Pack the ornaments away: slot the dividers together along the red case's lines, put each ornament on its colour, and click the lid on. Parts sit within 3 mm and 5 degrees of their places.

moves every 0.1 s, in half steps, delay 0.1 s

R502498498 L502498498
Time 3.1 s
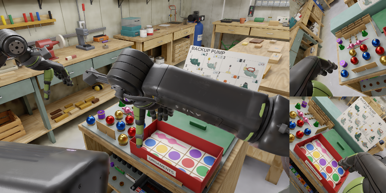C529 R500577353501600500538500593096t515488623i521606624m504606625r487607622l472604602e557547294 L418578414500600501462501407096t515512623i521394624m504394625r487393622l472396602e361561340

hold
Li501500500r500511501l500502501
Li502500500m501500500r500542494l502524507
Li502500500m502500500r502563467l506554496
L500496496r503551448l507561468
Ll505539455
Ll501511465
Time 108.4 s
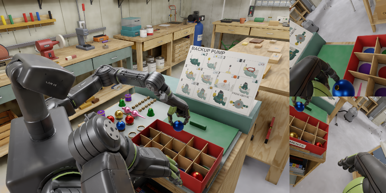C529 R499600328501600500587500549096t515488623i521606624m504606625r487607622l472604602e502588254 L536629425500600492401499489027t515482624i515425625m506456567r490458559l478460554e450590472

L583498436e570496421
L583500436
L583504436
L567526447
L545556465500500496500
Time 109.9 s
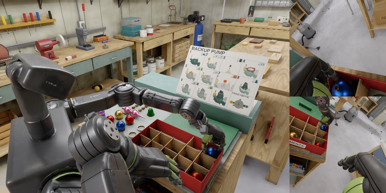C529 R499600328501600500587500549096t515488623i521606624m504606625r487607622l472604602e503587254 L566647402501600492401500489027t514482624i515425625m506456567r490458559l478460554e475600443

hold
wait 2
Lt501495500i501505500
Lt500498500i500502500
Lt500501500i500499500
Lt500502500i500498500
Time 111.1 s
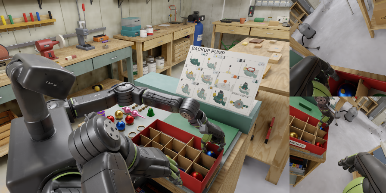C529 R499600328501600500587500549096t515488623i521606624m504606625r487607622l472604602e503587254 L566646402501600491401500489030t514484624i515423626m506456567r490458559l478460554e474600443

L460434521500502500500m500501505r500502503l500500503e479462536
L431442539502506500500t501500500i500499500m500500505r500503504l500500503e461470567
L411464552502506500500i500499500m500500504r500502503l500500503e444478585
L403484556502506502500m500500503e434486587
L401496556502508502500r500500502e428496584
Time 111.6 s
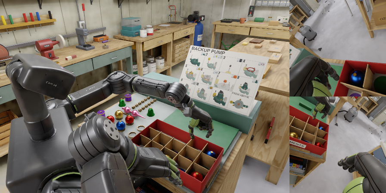C529 R499600328501600500587500549096t515488623i521606624m504606625r487607622l472604602e503587254 L551633410502600493400501492030t515484624i515422626m506456573r490461563l478460557e466591456

L401498556502508502500l500500501e424502578
L401500554502508502500r500499502l501501502e418504572
L399500556502508502500e413504566
L399498556500508502500e409508560
L401498556500508502500e403508554
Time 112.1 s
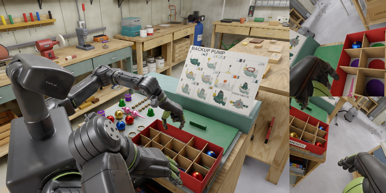C529 R499600328501600500587500549096t515488623i521606624m504606625r487607622l472604602e502588254 L525632425501600495400501499030t515484624i515422625m506457574r491460565l479461560e445591476

L401500556502506502500
L401500554502506502500
L403498554502508500500
L403500554502508502500
L403500556502508502500
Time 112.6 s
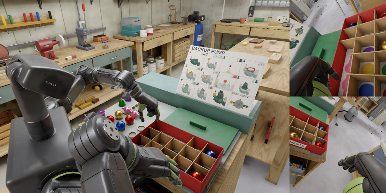C529 R499600328501600500587500549096t515488623i521606624m504606625r487607622l472604602e502588254 L499632440501600497400502506030t515484624i515422625m506457574r491460566l479461560e417595488

L403500554502508502500
L403500554500508500500
L405504552500508500500
L407514552502508500500
L415528548502506502500
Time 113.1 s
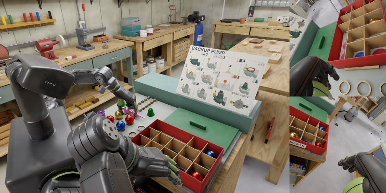C529 R499600328501600500587500549096t515488623i521606624m504606625r487607622l472604602e502588254 L473633455501600499401502512030t515484624i515422625m506457574r491460566l479461560e384601488

L443548531500504502500
L476558513
L494542506
hold
hold
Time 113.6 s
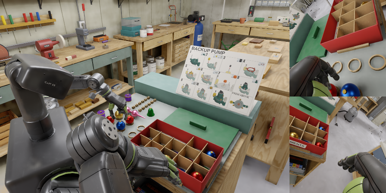C529 R499600328501600500587500549096t515488623i521606624m504606625r487607622l472604602e502588254 L463644461501600500401501515030t515484624i515422625m506457574r491460566l479461560e366605482

hold
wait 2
L504500500
L506500498
hold
L502500500
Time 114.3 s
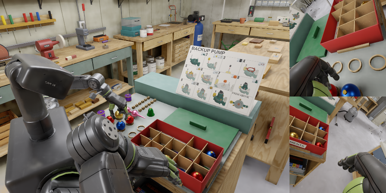C529 R499600328501600500587499549096t515488623i521606624m504606625r487607622l472604602e502588254 L463644461500600500401500515030t515484624i515422625m506457574r491460566l479461560e367605482

hold
hold
L500520500t500502500i500498500
L500538502
L502540502
L502532502
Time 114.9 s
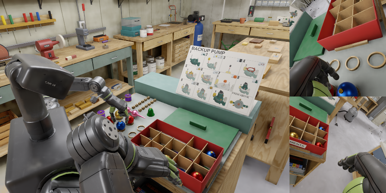C529 R499600328501600500587500549096t515488623i521606624m504606625r487607622l472604602e502588254 L463649461500600500401500515033t515486624i515420625m506457574r491460566l479461560e366605482

L500518500
hold
hold
hold
Lt500495500i500505500
hold
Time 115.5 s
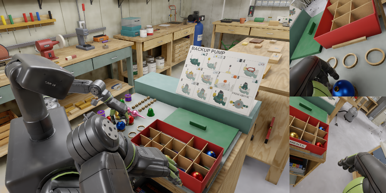C529 R499600328501600500587500549096t515488623i521606624m504606625r487607622l472604602e502588254 L463652461500600500401500515033t515486624i515420625m506457574r491460566l479461560e366606482

Lt500495500i500505500
Lt500500501i500502500
Lt500497500i500505500m500500499l500500499
Lt501495499i501506499m500500497r500500498l500500497
L502484500t501492499i501507499r500500497
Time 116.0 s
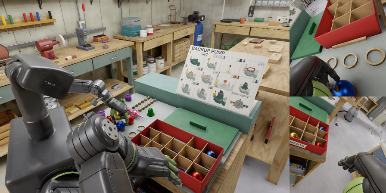C529 R499600328501600500587500549096t515488623i521606624m504606625r487607622l472604602e502588254 L463652461500600500401500515027t515483625i515425626m506457573r491460566l479461559e366606482

L502458500m500500497
L504430498i500506499m500500497r500500497l500500498
L508408494t500493499m500500497l500500498
L526412481500496500500m500500497r499499498l500499498
L553436461502490500500e581472530
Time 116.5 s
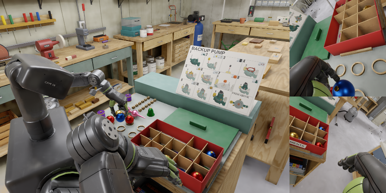C529 R499600328501600500587499549096t515488623i521606624m504606625r487607622l472604602e502588254 L465636460501600500401501514026t515482624i515425625m506456568r491460561l479461555e368604483

L575462448502486502500e607462532
L585480440500484502500m500499499r500499498l500499499e619464527
L585492438500482500500e626470515
L585496436500482498500e628470503
L583504438500482498500
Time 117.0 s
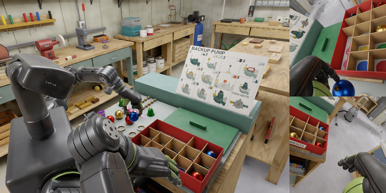C529 R499600328501600500587500549096t515488623i521606624m504606625r487607622l472604602e502588254 L485629445500600500400500501027t515482624i515425625m506456566r490459559l478459554e397596490

L583510438500484498500
L569532449500486500500
L543564467
L518578486500496498500
L502570496e508532502
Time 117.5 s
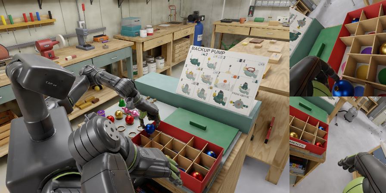C529 R499600328501600500587500549096t515488623i521606624m504606625r487607622l472604602e502588254 L503639432500600499401500490027t515482624i515425625m506456566r490459559l478459554e425594486

L496546500498500498500e498516502
Le496510502
L498502502
hold
hold
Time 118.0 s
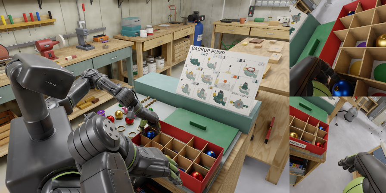C529 R499600328501600500587500549096t515488623i521606624m504606625r487607622l472604602e502588254 L503647432501600499401501489027t515482624i515425625m506456566r490459559l478459554e426599487

hold
hold
L496498502
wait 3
Lt500497500i501503500
Lt500501500i500501500
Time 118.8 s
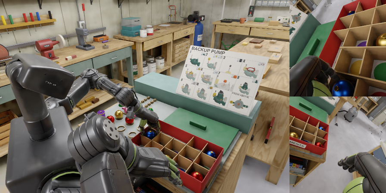C529 R499600328501600500587500549096t515488623i521606624m504606625r487607622l472604602e502588254 L503647432501600499401501489027t515482624i515425625m506456566r490459559l478459554e425599487

Lt500502500i500498500
Lt500502500
Li500498500
Lm500500502r500500502l500500501
L498484500
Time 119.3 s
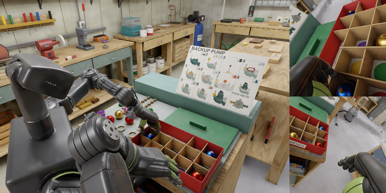C529 R499600328501600500587500549096t515488623i521606624m504606625r487607622l472604602e502588254 L503647432501600499401501489030t515484625i515423625m506456566r490459559l478459554e425599487

L498458500
L490440514m500501502r500500502l501501502
L473436537m500501504r500501503l501502503
L457446561498500500500m500501504
L446466575496500500500m500500504r500500502l500501503e402500516
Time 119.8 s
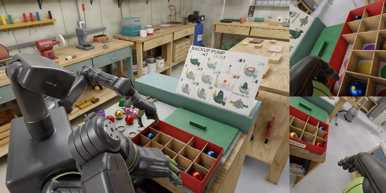C529 R499600328501600500587500549096t515488623i521606624m504606625r487607622l472604602e502588254 L499635437501600499401501489030t515484625i515423626m506457571r490460563l479460557e421595488

L442484581496500500500t500499500r500500502e394510512
L442494585496500500500r500500502e394516504
L444500585496500500500m500500501
L446504583494500500500r500500501
L446512581
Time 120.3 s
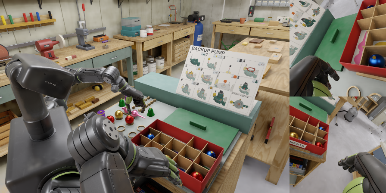C529 R499600328501600500587500549096t515488623i521606624m504606625r487607622l472604602e502588254 L484632459502600495401501489029t515484625i515423626m506457574r490460566l478461559e393598490

L448526579496500500500
L459542561
L477554534
L494546510
L500524500
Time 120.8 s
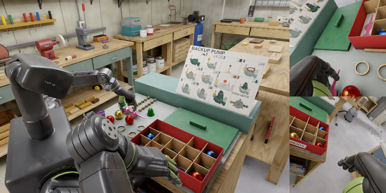C529 R498600328501600500587500549096t515488623i521606624m504606625r487607622l472604602e502588254 L473642475501600493401501489029t515484625i515423626m506457574r490460566l478461559e375604486

hold
hold
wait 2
L502498500
L504498500
hold
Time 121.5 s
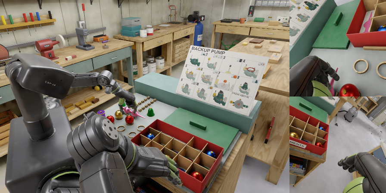C529 R499600328501600500587500549096t515488623i521606624m504606625r487607622l472604602e502588254 L474644474501600493401501489029t515484625i515423626m506457574r490460566l478461559e374604486

hold
hold
L500520500t500503500i500497500
L500538500
L500542500
L500532500
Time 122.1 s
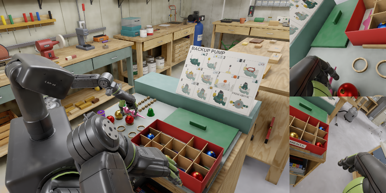C529 R499600328501600500587500549096t515488623i521606624m504606625r487607622l472604602e502588254 L474648474501600493401501489032t515485625i515420626m506457574r490460566l478461559e374605486

L500518500
hold
hold
hold
Lt500494500i500505500
hold
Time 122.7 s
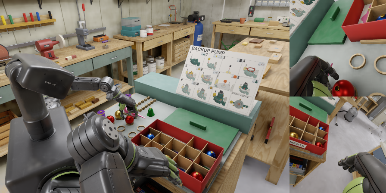C529 R499600328501600500587500549096t515488623i521606624m504606625r487607622l472604602e502588254 L474652475501600494401501489033t515486625i515420625m506457574r490460566l478461559e374605486

Li500505500
Lt500501500i500502500
Lt500496499i500505499m500500499r500500499
Lt501494499i501506499m500500497r500500497l501500498
L500482498t501493499i501506499
L500454498m500500497r500500497l501500497
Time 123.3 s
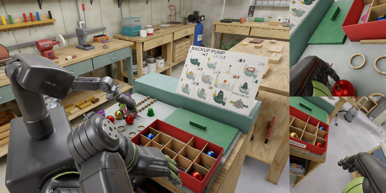C529 R499600328501600500587500549096t515488623i521606624m504606625r487607622l472604602e502588254 L474652475501600494401501489027t515482624i515425625m506457573r490460565l478461559e374605486

L504424496m500500497r500500497
L510404490t500494499m500500497r500500497l500500498
L527412473m500500497r500499498l500499498
L549438447e570472518
L568464427e590468518
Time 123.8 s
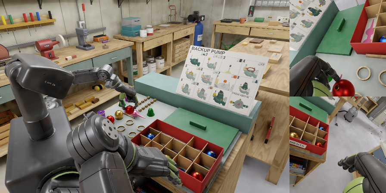C529 R499600328501600500587499549096t515488623i521606624m504606625r487607622l472604602e502588254 L476634472502600493401501489026t515482624i515425625m506457568r490460561l479461555e379603487

L574482420m500499499r499499499l500499499e602468512
L574494418
L574498420500500500500
L574500420
L574500418
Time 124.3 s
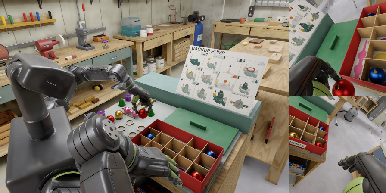C529 R499600328501600500587500549096t515488623i521606624m504606625r487607622l472604602e502588254 L496629451501600493401500489027t515482624i515425625m506456567r490459559l478459554e406595490

L574500418
L574498418e607478462
L574498418e601478456
L572498420e597482448
L572498420e593486442
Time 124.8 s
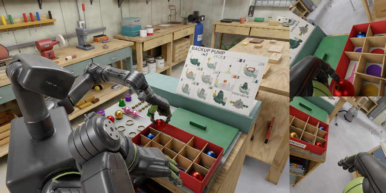C529 R499600328501600499587500549096t515488623i521606624m504606625r487607622l472604602e502588254 L516629428501600492401500489027t515482624i515425625m506456567r490459559l478459554e435590481

L574498420e589492436
L574502420e584494430
L572508420
L559528433
L539560457
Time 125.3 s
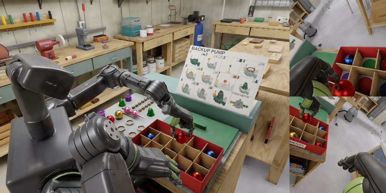C529 R499600328501600500587500549096t515488623i521606624m504606625r487607622l472604602e502588254 L537630406500600492401500489027t515482624i515425625m506456567r490459559l478459554e459588463

L518578480
L504572496
L496548500e502522502
L496520502e500508502
Le500498500
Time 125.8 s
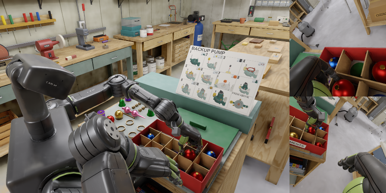C529 R499600328501600500587500549096t515488623i521606624m504606625r487607622l472604602e503587254 L542647399501600491401500489027t515482624i515425625m506456567r490459559l478459554e465597458

hold
hold
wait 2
L496496500
hold
hold
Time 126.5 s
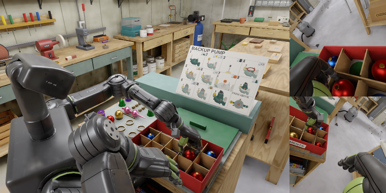C529 R499600328501600500587500549096t515488623i521606624m504606625r487607622l472604602e502587254 L542647399501600491401500489027t515482624i515425625m506456567r490459559l478459554e465596458

hold
hold
hold
L496496502
L494496502
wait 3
Lt501497500i500503500
Lt500501500i500501500
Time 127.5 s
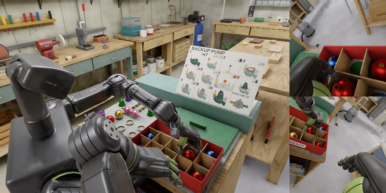C529 R499600328501600500587500549096t515488623i521606624m504606625r487607622l472604602e502587254 L542647399501600491401500489027t515482624i515425625m506456567r490459559l478459554e465596458

Lt500502500i500498500
Lt500502500i500498500
hold
Lm500500502r500500502l500500501
L498484500m500501503l500500502
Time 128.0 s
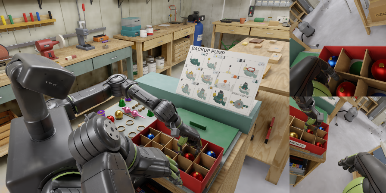C529 R499600328501600500587500549096t515488623i521606624m504606625r487607622l472604602e502587254 L542647399501600491401500489030t515484624i515422625m506456567r490459559l478459554e465596458

L498456500m500501504
L484436514m500500503r500500502l500500502
L461436535m500500503r500500502
L443448557m500500503r500500502l500500502
L430468573i500499500r500500502e433482563
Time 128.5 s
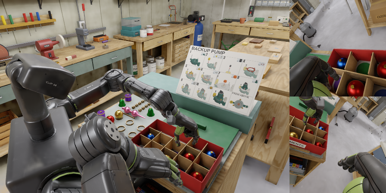C529 R499600328501600500587500549096t515488623i521606624m504606625r487607622l472604602e502587254 L537635404501600492401500489030t515484624i515422625m506456572r490459563l478459557e461591462

L426486576m500500502r500500502
L424494576l501501501
L424498574r500501501
L426500574r500501501
L426498574l500501501e405508546
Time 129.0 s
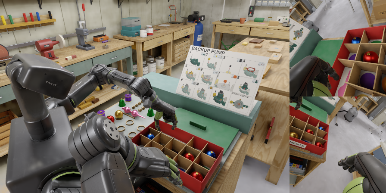C529 R499600328501600500587500549096t515488623i521606624m504606625r487607622l472604602e502588254 L518632424502600492401501489030t515484624i515422625m506456574r490459565l478460559e441591479

L426498574e399508540
L426498576l501501501
L424498576
L426498574
L426500574
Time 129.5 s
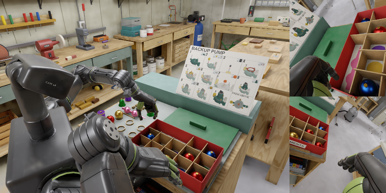C529 R499600328501600500587500549096t515488623i521606624m504606625r487607622l472604602e502588254 L498632445502600492401501489030t515484624i515422625m506456574r490460566l479461560e413595489

L428500574
L428498574
L428498574
L428498574
L428500574
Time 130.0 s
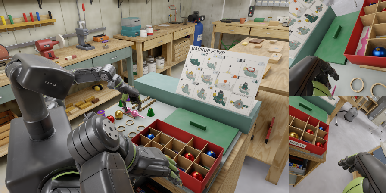C529 R499600328501600500587500549096t515488623i521606624m504606625r487607622l472604602e502588254 L478632466502600493401501489030t515484624i515422625m506456574r490460566l479461560e385601489

L430502575
L430510575
L434524571498500500500
L449540555
L471556531
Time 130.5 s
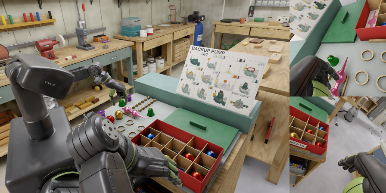C529 R499600328501600500587500549096t515488623i521606624m504606625r487607622l472604602e502588254 L459636485502600493401501488030t515484624i515422625m506456574r490460566l479461560e363605481

L492550512
L500526502
hold
hold
hold
hold
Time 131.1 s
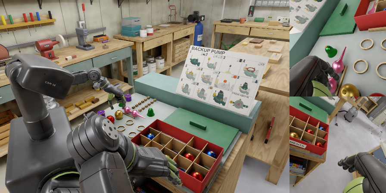C529 R499600328501600500587500549096t515488623i521606624m504606625r487607622l472604602e502588254 L457644488501600493401501489030t515484624i515422625m506456574r490460566l479461560e359606478

hold
L506500498
hold
hold
hold
L500518502502500500500t500502500i500498500
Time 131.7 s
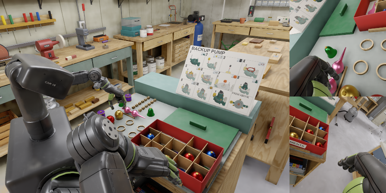C529 R499600328501600500587500549096t515488623i521606624m504606625r487607622l472604602e502588254 L457644488501600493401501489030t515484624i515422625m506456574r490460566l479461560e359606478

L500538502
L500542500t500502500
L500532500
L502516500
L502504500
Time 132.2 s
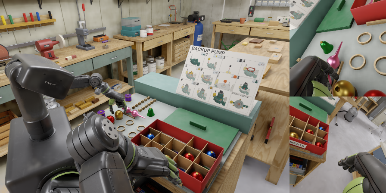C529 R499600328501600500587500549096t515488623i521606624m504606625r487607622l472604602e502588254 L457652488501600494401500489033t515486624i515420625m506456574r490460566l479461560e359606478

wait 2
Lt500495500i500505500
hold
Lt500495500i500505500
Lt499500500i500505500
Lt500497500i500504500m500500499l500500499
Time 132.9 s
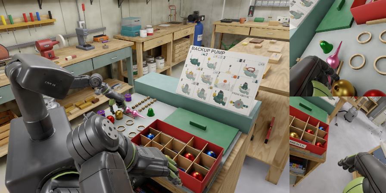C529 R499600328501600500587500549096t515488623i521606624m504606625r487607622l472604602e502588254 L457652488501600494401501489028t515483624i515424625m506456574r490460566l479461560e359606478

Lt500494499i500505499m500500497r500500497l500500498
L500482500t501493499l501500497
L500454500t501492499i501506499m500500497r500500497
L504424496m500500497r500500497l501500497
L510406490t500494499m500500497
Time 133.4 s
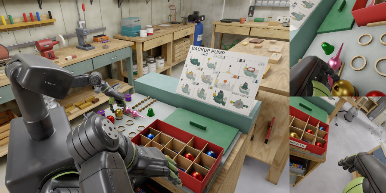C529 R499600328501600500587500549096t515488623i521606624m504606625r487607622l472604602e502588254 L457648488502600494401501489027t515482624i515425625m506456571r490460563l479461557e359605478

L527410471m500500497r500499498l500499498
L549436445
L566464425500500502500
Re500500500 L572482420m500499499r500499499l500499499e577480532
L574494416e583472528
